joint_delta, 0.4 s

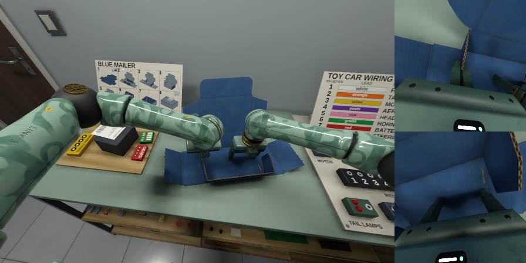R joints 84 29 -93 89 97 -90 78, 537 -123 816, 12 3 -99, 20 -98 0, 87. L joints 96 16 -106 100 88 -95 135, 513 46 855, 39 10 -92, 25 -97 1, 3. Torso joints 282. Base. Head 8 46. Camera 167 12 1319, 69 10 -71, 14 -99 0

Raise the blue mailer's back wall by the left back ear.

R489499501490489514491500 L469505523456570534421501 T499 B500500500
